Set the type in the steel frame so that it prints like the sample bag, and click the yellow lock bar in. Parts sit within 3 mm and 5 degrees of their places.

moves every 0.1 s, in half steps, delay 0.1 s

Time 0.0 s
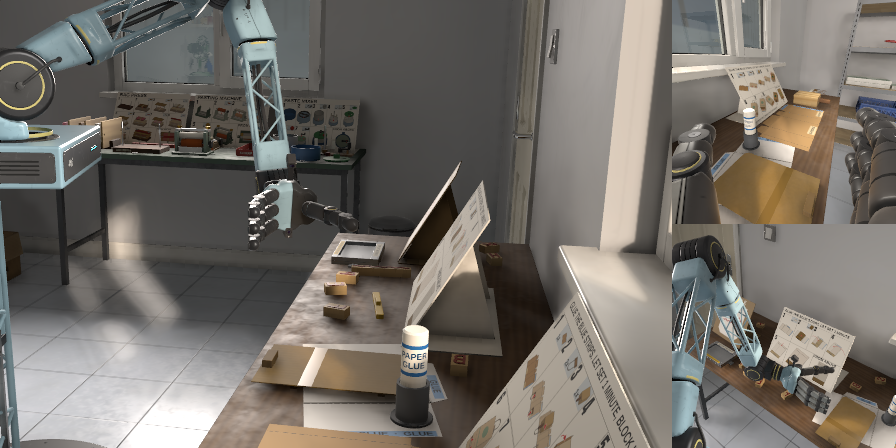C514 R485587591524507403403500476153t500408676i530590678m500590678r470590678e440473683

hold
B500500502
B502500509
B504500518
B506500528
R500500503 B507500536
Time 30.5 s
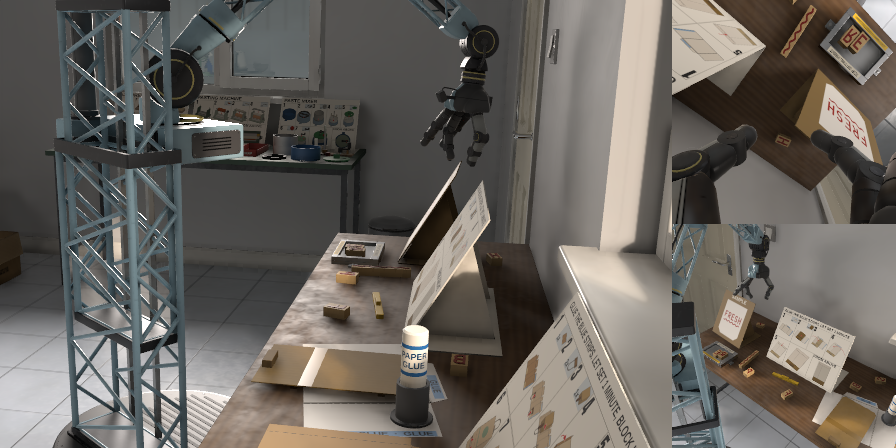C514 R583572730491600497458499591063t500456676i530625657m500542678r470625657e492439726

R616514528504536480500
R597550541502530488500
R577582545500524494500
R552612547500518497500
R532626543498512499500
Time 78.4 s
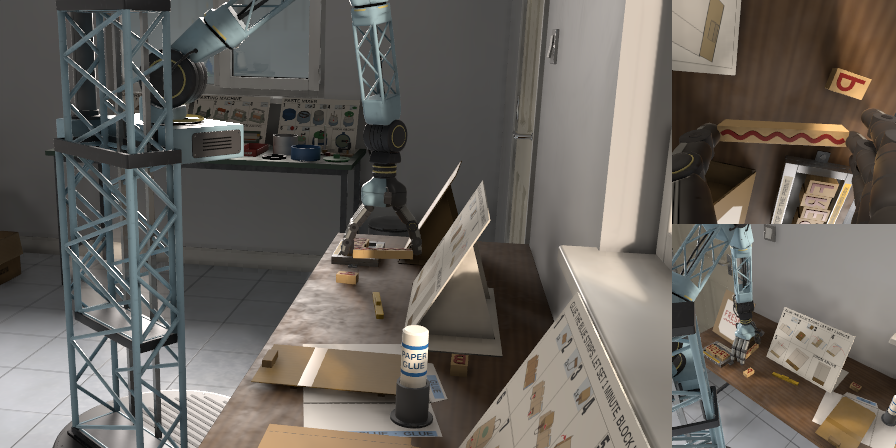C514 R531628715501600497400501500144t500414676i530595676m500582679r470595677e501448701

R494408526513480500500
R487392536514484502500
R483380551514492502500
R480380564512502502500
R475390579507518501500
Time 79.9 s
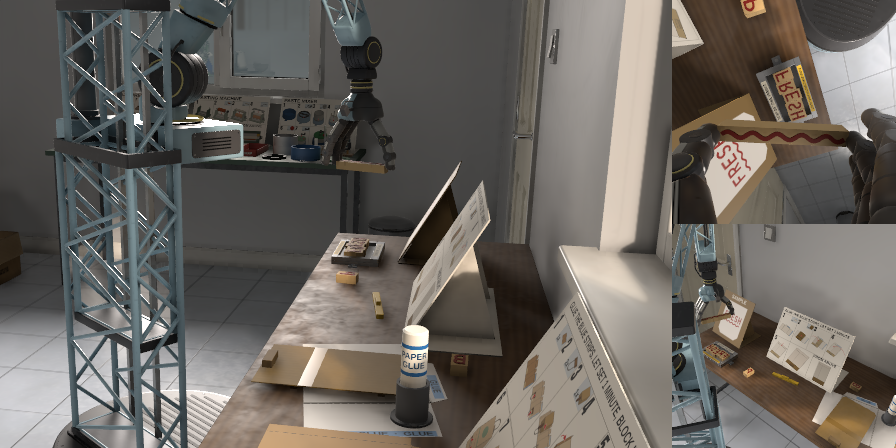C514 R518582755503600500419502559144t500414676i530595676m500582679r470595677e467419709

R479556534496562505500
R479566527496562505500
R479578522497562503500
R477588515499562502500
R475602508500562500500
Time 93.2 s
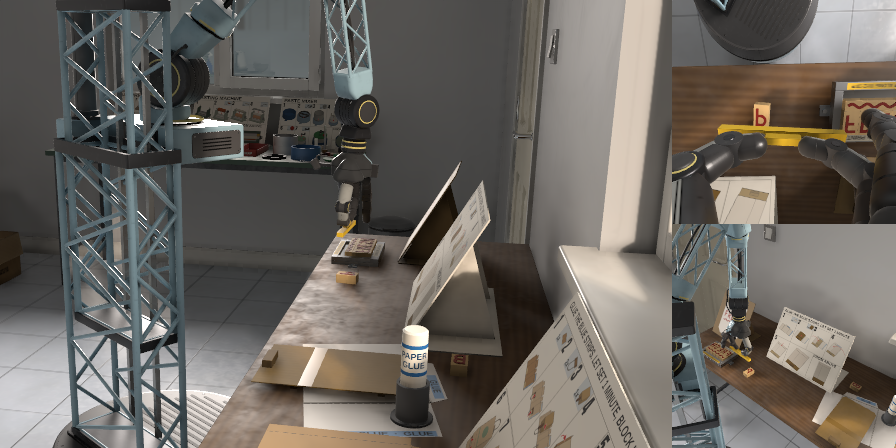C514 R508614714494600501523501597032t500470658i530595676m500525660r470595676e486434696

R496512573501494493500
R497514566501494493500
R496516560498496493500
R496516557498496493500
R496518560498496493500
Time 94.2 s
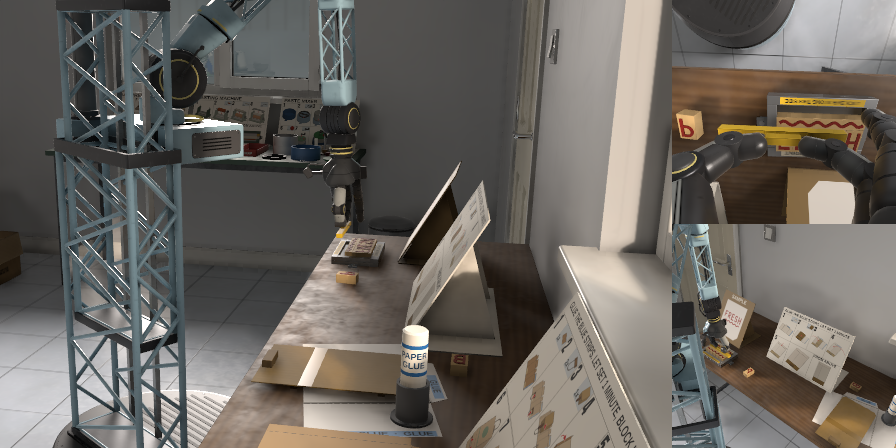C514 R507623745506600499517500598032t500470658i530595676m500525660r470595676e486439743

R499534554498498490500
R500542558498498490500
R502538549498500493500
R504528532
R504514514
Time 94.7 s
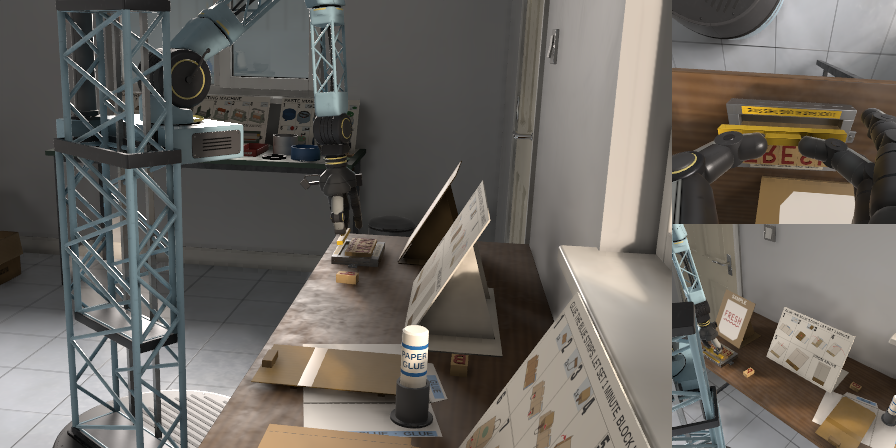C514 R507631758513599497516501599032t500470658i530595676m500525660r470595676e481449769

R502506504501500498500
hold
hold
hold
R500500500497500500500
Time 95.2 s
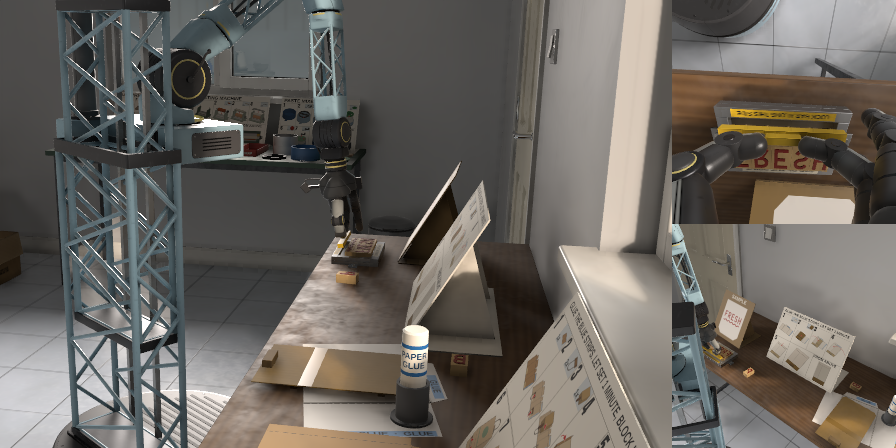C514 R508633760514599498516500599032t500470658i530595676m500525660r470595676e481451772

R500502500494500500500
R499504502494500500500
R500506500494500500500
R500510497
R498514499497500500500
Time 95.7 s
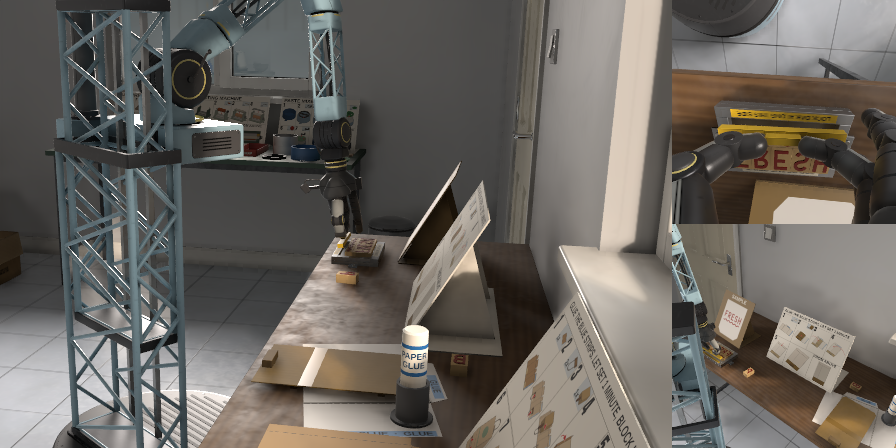C514 R508634760513599494516504599032t500470658i530595676m500525660r470595676e480452775

R500514500
R504510501
R506506500
R506504500
R503504500
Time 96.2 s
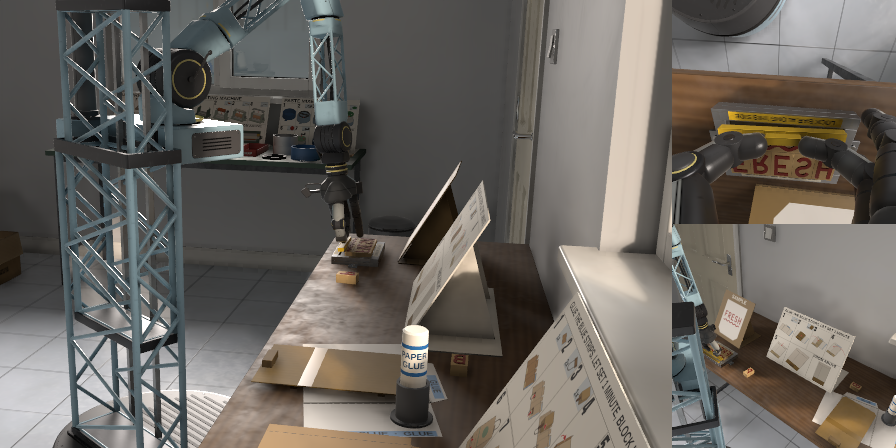C514 R508637760513599493516505599032t500470658i530595676m500525660r470595676e481455777

R501506498
hold
R500504500
R500502503
R502502504
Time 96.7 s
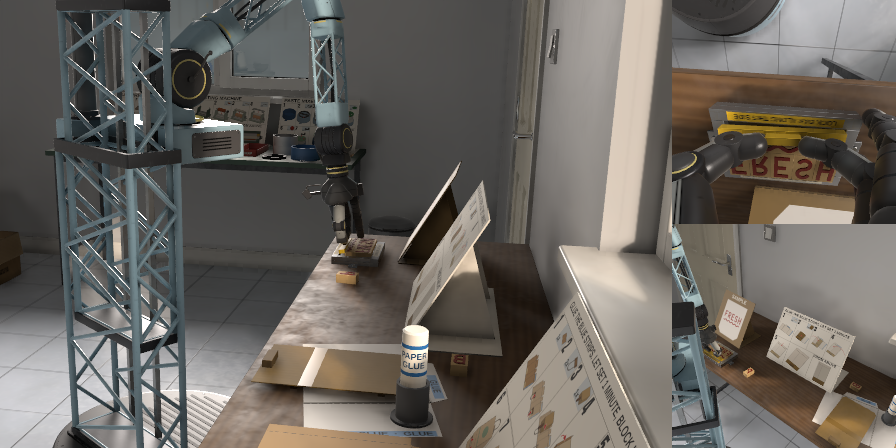C514 R509638760513599493516505599032t500470658i530595676m500525660r470595676e481456777

R502500504
R500502503
R500504503
R502508501
R500508500
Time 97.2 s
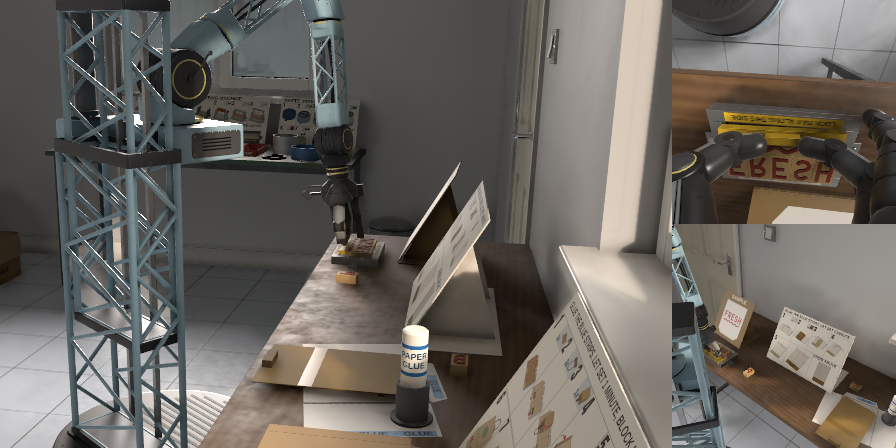C514 R509638760513599493516505599032t500470659i530595676m500525660r470595676e481456778

R500508500503500500500
hold
hold
R500500500
hold
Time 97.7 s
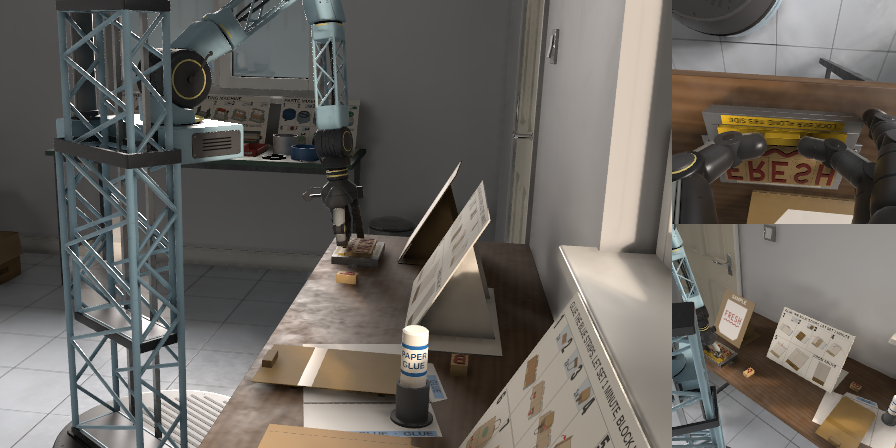C514 R509640760513599495516503599032t500470659i530596675m500524660r470595676e483457777

hold
R500502500
R500504500
R500506500
R500508500
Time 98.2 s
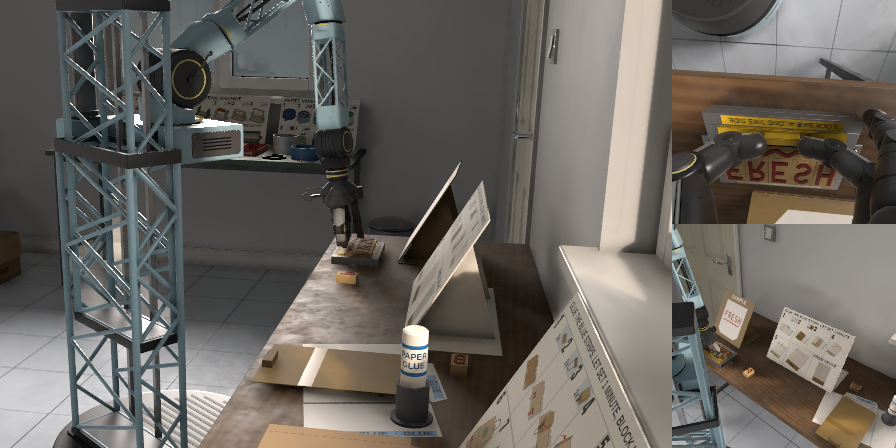C514 R509640760513599495516503599032t500470659i530596675m500524660r470595676e483458777

R500508500
R498508499
R497508500
R497510500
R497512500
R497514500t500509496m500492498
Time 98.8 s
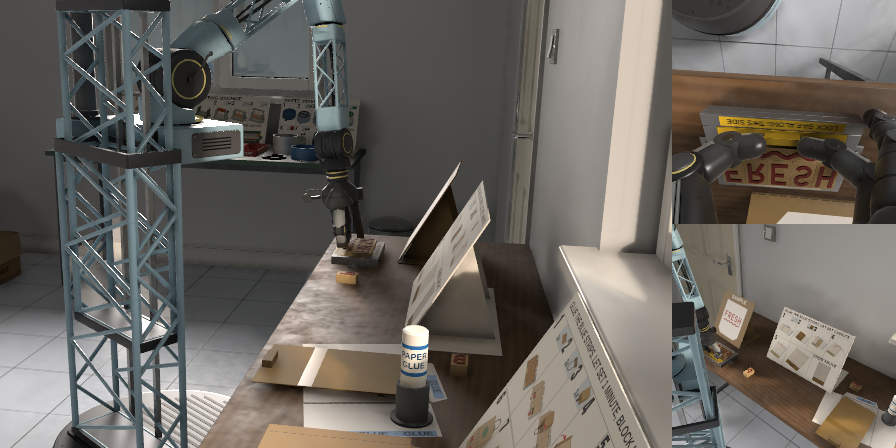C514 R509641760513599495516503599032t500469658i530596675m500524659r470597675e483459778

R497516500
R497518500t500508498m500490497
R497518500
R497520500
R497520500
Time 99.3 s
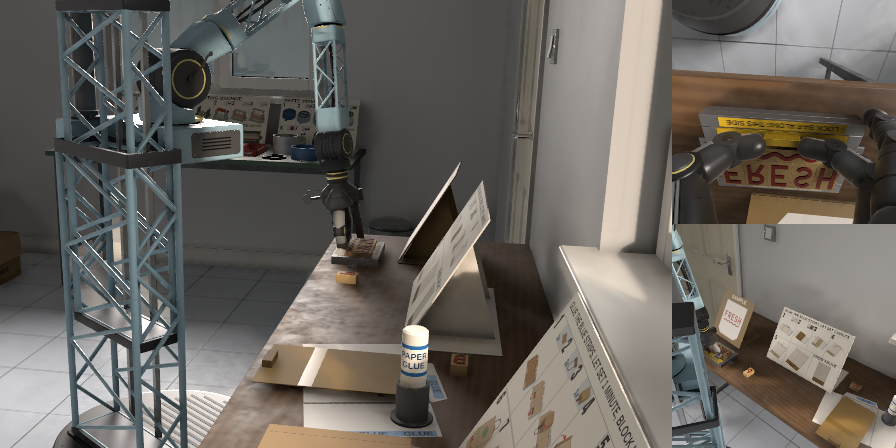C514 R509641760514599495516503599032t500469658i530597675m500524659r470598675e483459779

R500500500
hold
hold
hold
hold
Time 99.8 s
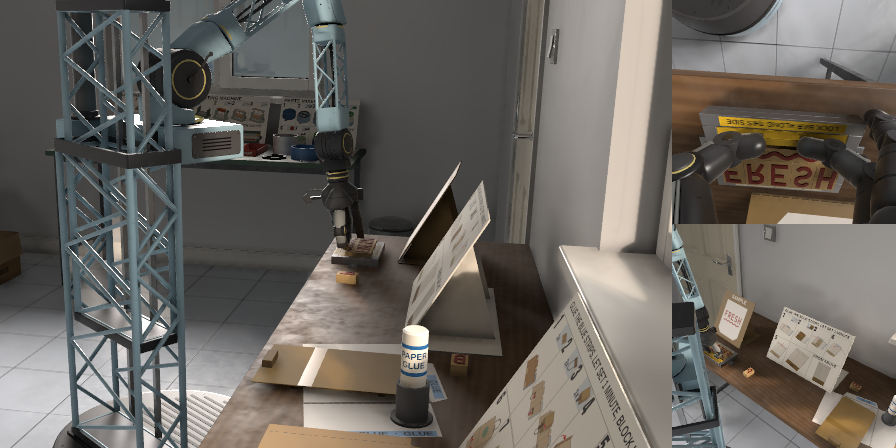C514 R509641760513599495516503599032t500469659i530597675m500524660r470597675e483459778

hold
R500500500
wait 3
Rt500506498i500498501m500494498r500498501
R498502499t500501499i500499500m500498499r500499500
Rt500499500i500499500m500501500r500499500
Ri500500501r500500501
Rt500498500i500500501m500502500r500500501
Ri500499500r500499500
R500502500t500495500i500500499m500504500r500501499
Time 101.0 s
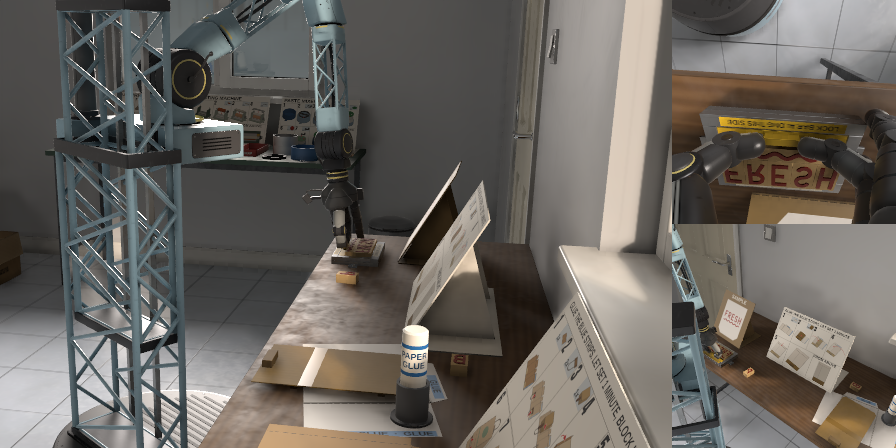C514 R509641760513599494516503599034t500468659i530598675m500525660r470599675e483459778

Rt500494501i500507496m500510500r500506497
Ri500515492r500514492
Rt500498499i500518489m500505500r500517489
Rt500500499i500515489r500515489
Ri500512491r500513490
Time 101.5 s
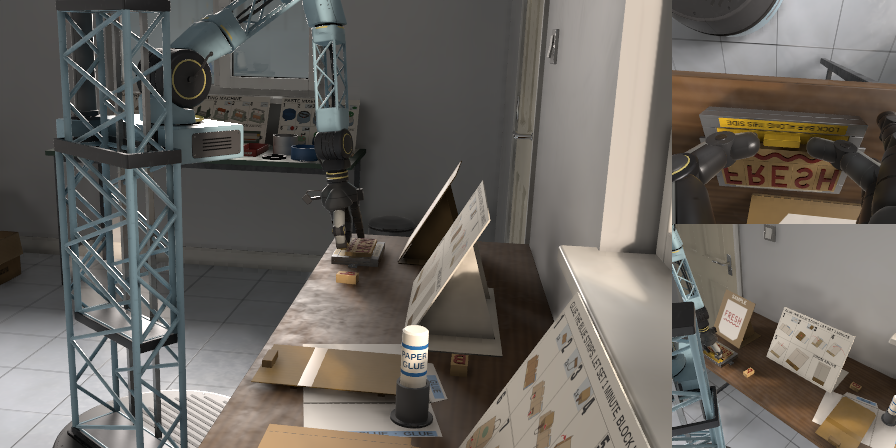C514 R509641760513599494516503599049t500462659i530611667m500534660r470611668e483459778

R500496500i500508494
R500486500i500505496r500505496
R497476500t500498504m500503505
R494464500t500494509m500506510
R489458501500500506500t500492513m500507513
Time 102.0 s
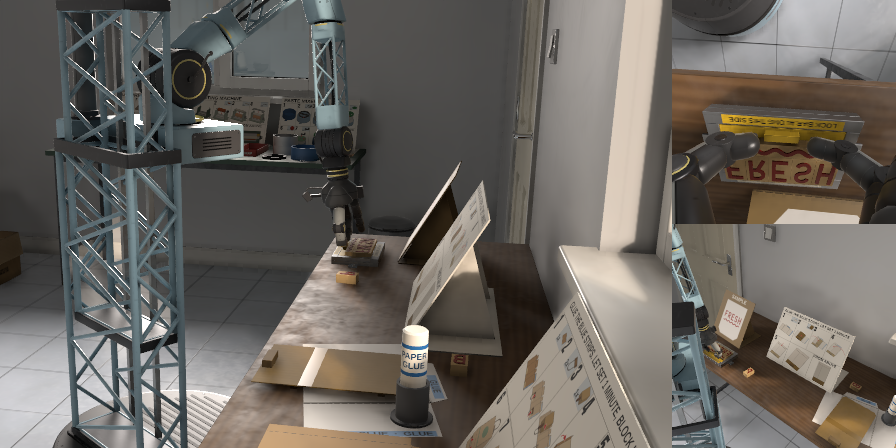C514 R509639760513599494516503599050t500462659i530624658m500535661r470624657e482457777

R482454500502498510500t500491513m500510513
R477454496502494513500t500491509m500510508
R473454495503492515500t500491504m500511504
R480454493504494514500t500493501
R489454488504494511500e522458379
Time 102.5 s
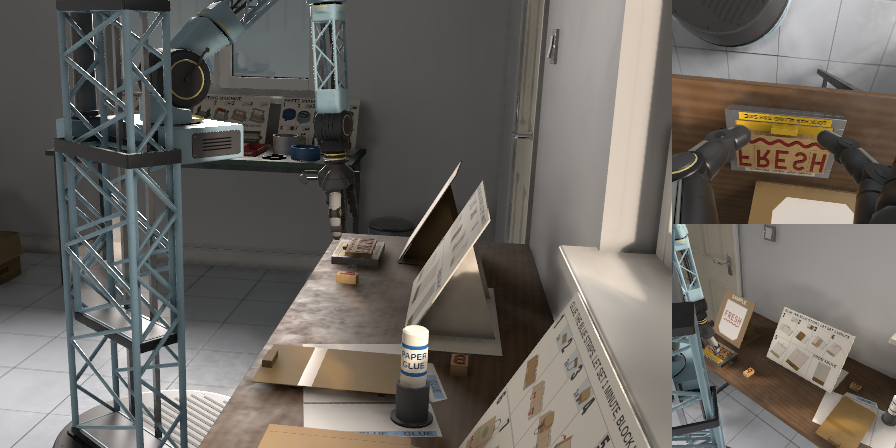C514 R503628760506600496512503599080t500448676i530624657m500551678r470624657e482444761

R493452489504494511500t500497500e519464379
R496452486504494511500
R504452474504502511500
R511454462503508508500
R513458464505512507500
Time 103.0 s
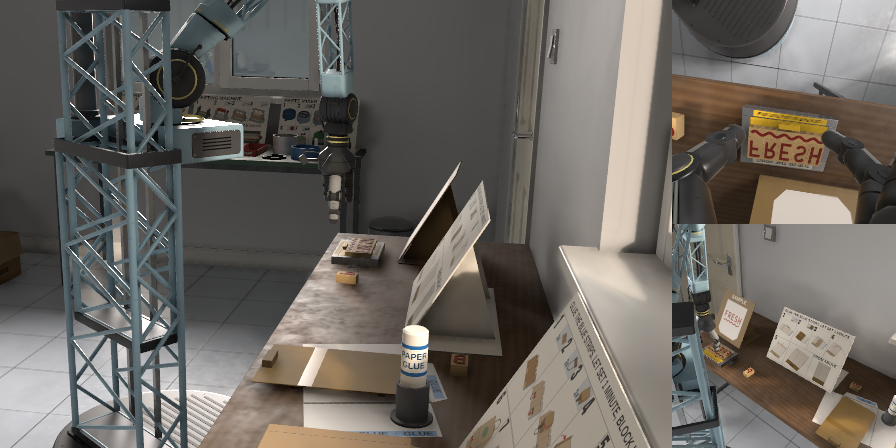C514 R502616756498600499508502600089t500443676i530624657m500555678r470624657e485435734

R505470473505512507500
R500482484502510507500
hold
R500498497
hold
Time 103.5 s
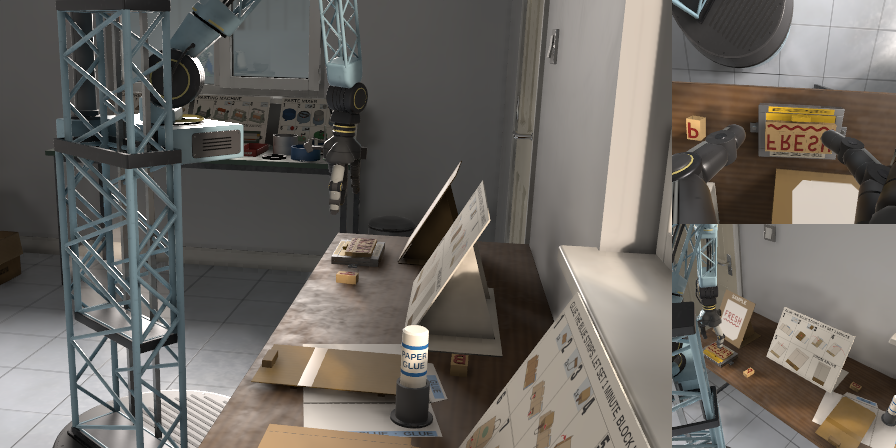C514 R503609751493600501516500599089t500443676i530624657m500555678r470624657e484431718

hold
hold
hold
hold
hold
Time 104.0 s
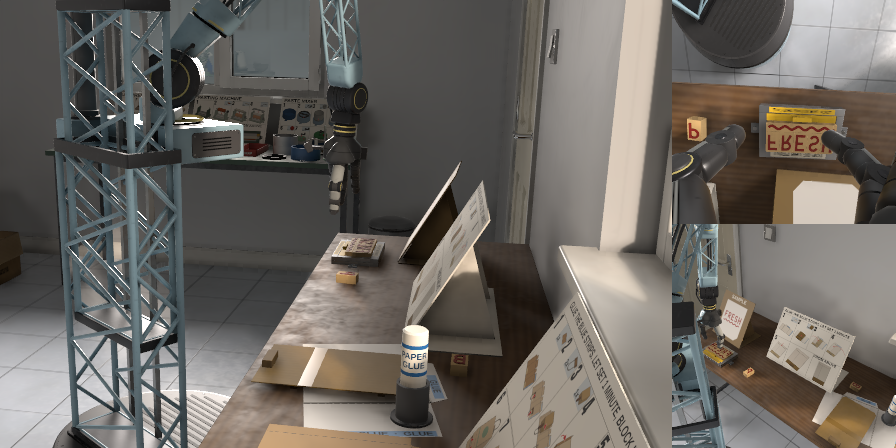C514 R503609750493600501516500599089t500443676i530624657m500555678r470624657e484431717

hold
hold
hold
hold
hold
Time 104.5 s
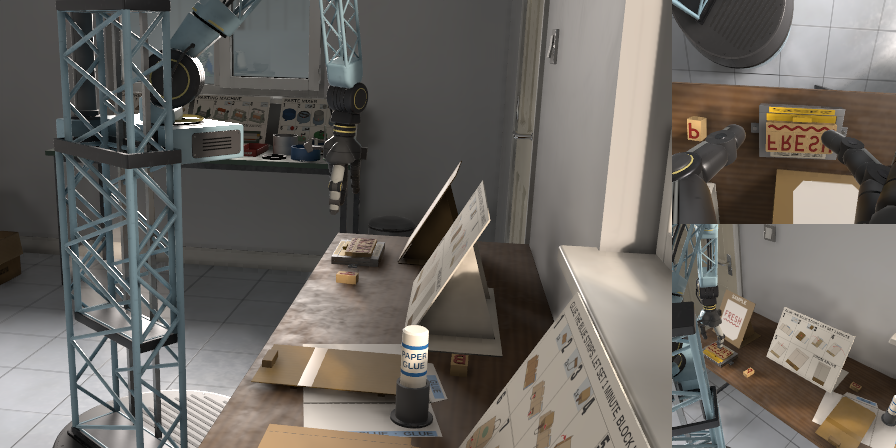C514 R503609750493600501516500599089t500443676i530624657m500555678r470624657e484431717

done
